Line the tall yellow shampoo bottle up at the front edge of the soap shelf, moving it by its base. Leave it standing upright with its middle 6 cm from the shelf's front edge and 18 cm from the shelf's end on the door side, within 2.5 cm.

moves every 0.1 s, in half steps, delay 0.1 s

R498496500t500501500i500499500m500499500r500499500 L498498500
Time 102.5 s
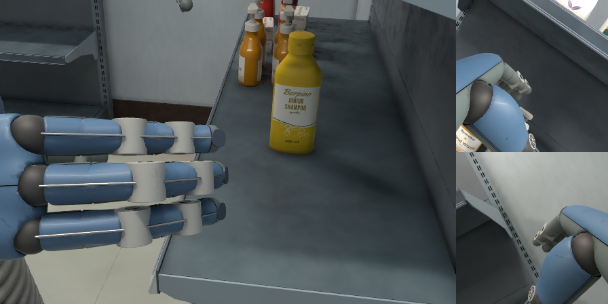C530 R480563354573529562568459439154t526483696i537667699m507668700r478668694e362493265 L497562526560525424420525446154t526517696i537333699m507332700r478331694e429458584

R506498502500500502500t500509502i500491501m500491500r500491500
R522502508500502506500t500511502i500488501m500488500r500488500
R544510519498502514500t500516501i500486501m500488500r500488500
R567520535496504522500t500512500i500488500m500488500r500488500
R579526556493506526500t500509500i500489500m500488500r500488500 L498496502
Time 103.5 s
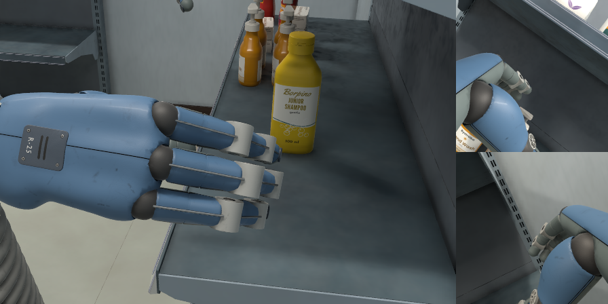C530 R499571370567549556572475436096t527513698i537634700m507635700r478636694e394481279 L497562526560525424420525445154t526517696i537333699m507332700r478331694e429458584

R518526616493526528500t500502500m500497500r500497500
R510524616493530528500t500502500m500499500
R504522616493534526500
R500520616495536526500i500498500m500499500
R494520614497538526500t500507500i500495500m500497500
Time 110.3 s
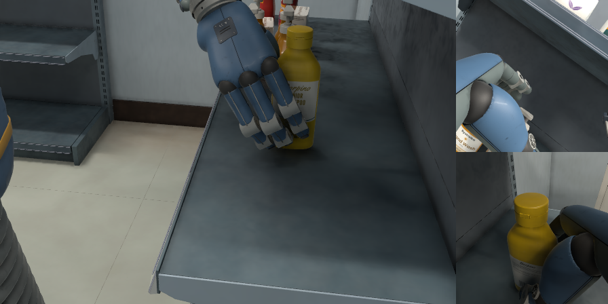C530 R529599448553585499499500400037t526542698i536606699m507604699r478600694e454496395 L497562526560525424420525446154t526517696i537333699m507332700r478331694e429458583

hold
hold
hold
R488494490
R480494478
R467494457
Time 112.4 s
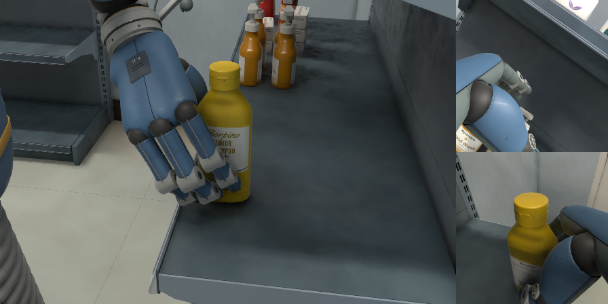C530 R500601409553585500499500400037t526542698i536606699m507604699r478600694e453484361 L497562526560525424420525446154t526517696i537333699m507332700r478331694e429458584

R496498498500500500500
hold
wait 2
R498498498t501509498i500495499m500497499
Rt501500500i500499500m500499500
Rt500498500i500502500m500502500r500502500
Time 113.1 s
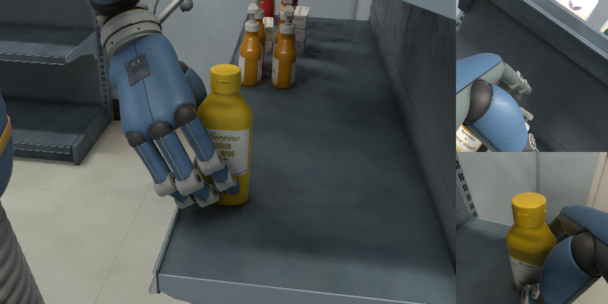C530 R500602409553585499499500400038t526542698i537606699m507604699r478600694e453485361 L497562526560525424420525446154t526517696i537333699m507332700r478331694e429458584

Rt500498500i500503500m500503500r500503500
Rt500497500i500504500m500504500r500505500
Rt500493500i500508500m500510500r500512500
Rt500493500m500509500r500514500
Rt500496500i500505500r500511500
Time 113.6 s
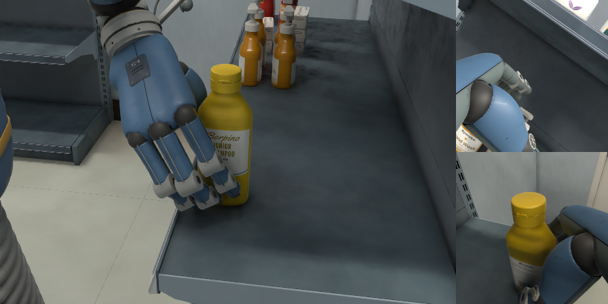C530 R500602409553585499499500400052t526535698i537613700m507612699r478610694e453485361 L497562526560525424420525446154t526517696i537333699m507332700r478331694e429458584

hold
hold
R490496498t501493500i500508500m500508500r500508500
R478494498t501485500i500516500m501516500r500516500
R458490499t500477500i500523500m501521500r500522500e500500500
R436484499t500474500i500525500m500523500r500522500
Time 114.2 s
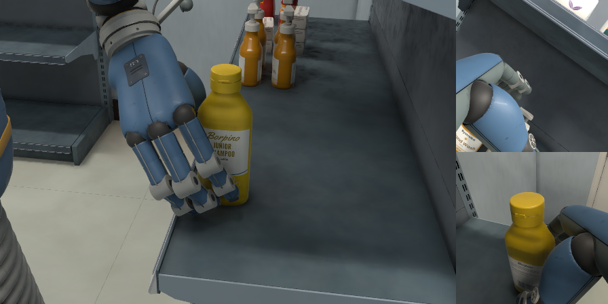C530 R499602409553585499499500400071t527526698i537624700m507624699r478625694e453484361 L497562526560525424420525446154t526517696i537333699m507332700r478331694e429458584

R412480500t500476500i500526500m500526500r500523499e494476516
R390474500t500475499i500525499m500527500r500525500e485452536
R374468499t500481499i500518499m500521500r500516500
R366462499t500488498r500511500
R370462499r500506500e475438551
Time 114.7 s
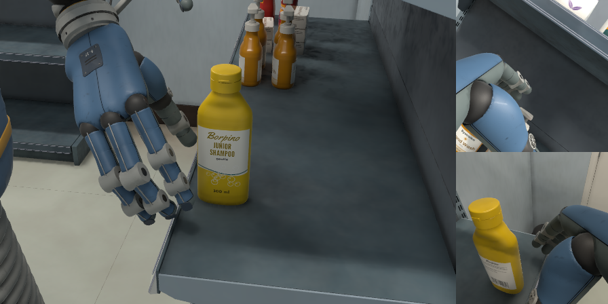C530 R482598409554584500500501400151t526487697i537665699m507664700r478662694e451478364 L497562526560525424420525446154t526517696i537333699m507332700r478331694e429458584

R384464500e473440553
R406470498i500501500e477450548
R428478498
R452486499
hold
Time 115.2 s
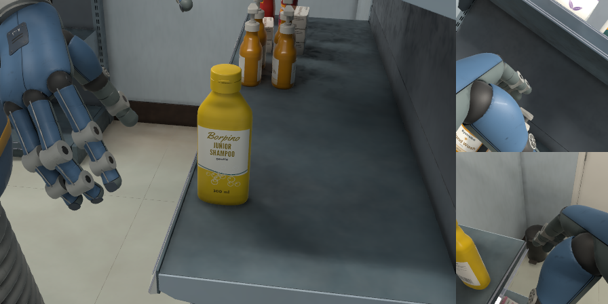C530 R460591410554584500500500400154t526483696i537667699m507668700r478668694e446468373 L497562526560525424420525446154t526517696i537333699m507332700r478331694e429458584

R488496498
hold
hold
hold
hold
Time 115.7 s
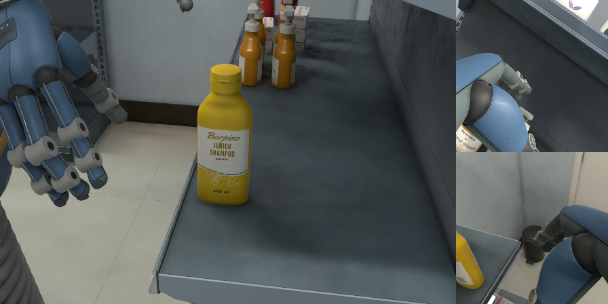C530 R457591410553585500499500400154t526482696i537667698m507668700r478668694e446467374 L497562526560525424420525446154t526517696i537333699m507332700r478331694e429458584

hold
hold
R496500500
hold
hold
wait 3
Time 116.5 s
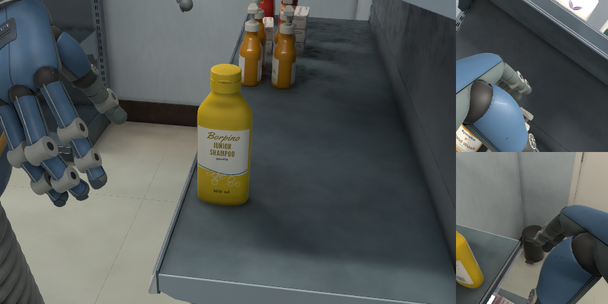C530 R457591410553585499499500400154t526482696i537667698m507668700r478668694e446467374 L497562526560525424420525446154t526517696i537333699m507332700r478331694e429458584

hold
hold
hold
hold
hold
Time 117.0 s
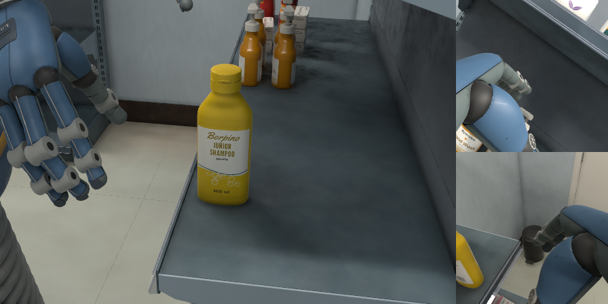C530 R457591410553585500499500400154t526482696i537667698m507668700r478668694e446467374 L497562526560525424420525446154t526517696i537333699m507332700r478331694e429458584

done
